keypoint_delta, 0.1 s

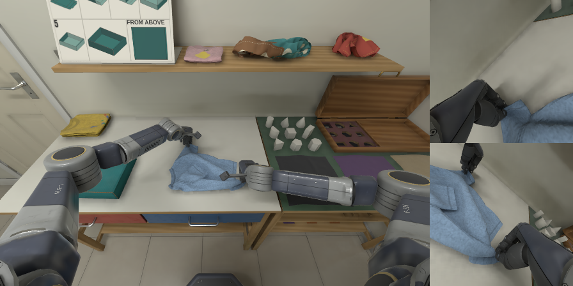R 116 617 385, 0 100 4, 0 -4 100, 0, tips 14 40 124, 19 50 125, 4 48 126, -13 47 122, -27 49 109. L -131 618 590, 1 100 5, -21 5 -98, 0, tips 13 -40 124, 21 -47 125, 2 -49 126, -12 -47 122, -27 -49 110. Base. Head 0 46. Camera 1445, 0 72 69, 100 0 0

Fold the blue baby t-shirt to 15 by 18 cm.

R500500500t504521491i501486494m501493496r500500500l500500500 L503501509500500501501500501t506471486i498516493m503509495r500499500l500500500 B500500500 E500499
